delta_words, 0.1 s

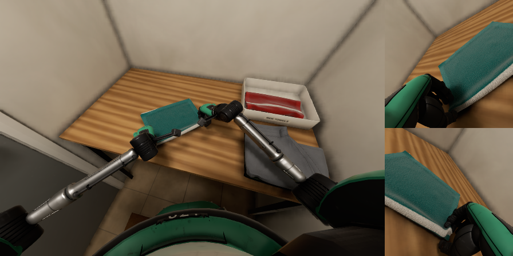R 53 496 411, -7 99 11, -46 -13 88, 25, tips 16 25 125, 20 66 125, 4 64 124, -12 64 121, -28 66 109. L -178 496 294, -6 99 11, 43 13 -89, 19, tips 14 -29 125, 21 -63 125, 4 -64 125, -12 -64 121, -28 -65 109. Base. Head -7 49. Camera 529, -1 80 60, 100 1 0

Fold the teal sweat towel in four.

R right 1 up 5 near 2 tipaway 0 open 11t500497500i499505500m501510501r500506500l500505500 L right 1 up 5 near 2 tipnear 1 open 9t501504500i500495500m500496500r500495500l500495500
